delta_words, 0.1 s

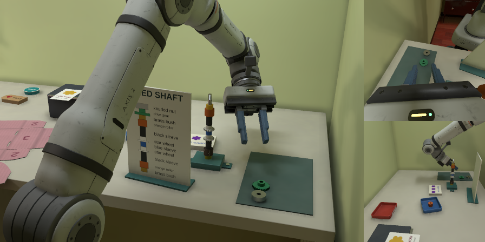R 161 391 849, 6 64 -76, -100 0 -8, 36. Camera 483, 0 38 92, 100 0 0

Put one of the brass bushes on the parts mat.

R left 13 up 28 away 46 ccw 10
